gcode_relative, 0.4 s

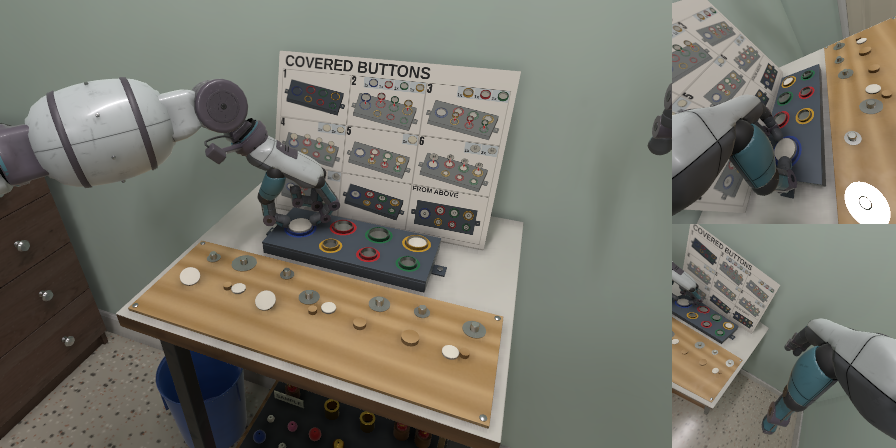R 663 -413 325, 0 0 -100, 100 0 0, 119, tips 21 -14 152, 30 130 154, 6 130 155. L 912 37 24, 0 -1 -100, -44 90 -1, 19, tips 24 -30 134, 25 -85 135, 9 -55 82. Camera 283 -259 486, 78 28 -55, 33 -94 -1

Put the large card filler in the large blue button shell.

T2 G91 G1 X-2.7 Y2.2 Z11.9 A1.5 B-1.8 C1.8 S20.2
T2 M100 (thumb) 0.0 4.4 1.2
T2 M100 (index) -0.2 -5.1 1.2
